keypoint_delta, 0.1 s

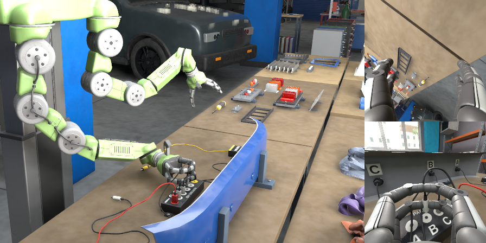R 41 618 1316, 62 -1 -78, -78 1 -62, 0, tips 19 -6 130, 18 4 130, -18 11 128, -18 -10 129. L 129 528 2031, 46 82 34, -87 49 0, 126, tips 18 74 147, 18 -74 147, -18 -74 147, -18 74 147. Base. Camera 705, 1 31 95, 100 -2 0

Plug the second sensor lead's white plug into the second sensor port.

R499503500500499500500500500t500522481i500468468m500468473r500532472 L500500500 B500500500
